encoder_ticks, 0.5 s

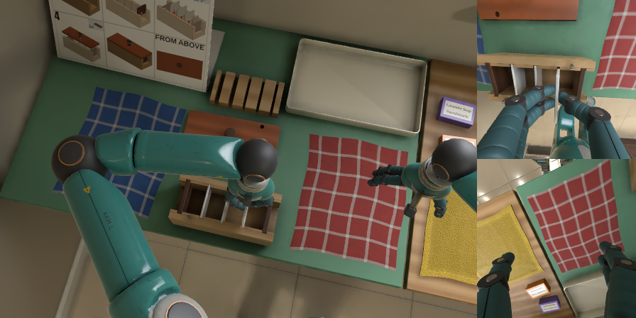R joints 105 34 -82 80 97 -83 -23, 507 -12 166, 0 0 -100, 0 100 0, 126, tips 0 -75 146, 12 74 147, -12 74 147. L joints 59 80 -43 132 -87 95 -7, 326 270 145, -10 1 -100, 30 -95 -4, 0, tips 0 9 145, 12 -8 146, -12 -7 147. Torso joints 464. Base. Camera 129 166 1121, 26 17 -95, 51 -86 -1
3243,2439,1114,2963,3157,1098,1792,126,0,-75,146,12,74,147,-12,74,147,2723,2957,1555,3545,1054,3126,1963,0,0,9,145,12,-8,146,-12,-7,147,464,0,0,2048

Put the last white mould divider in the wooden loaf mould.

3243,2439,1114,2963,3157,1098,1792,126,0,-75,146,12,74,147,-12,74,147,2718,2946,1543,3542,1029,3125,1963,0,0,-6,138,12,3,141,-12,4,141,464,0,0,2048
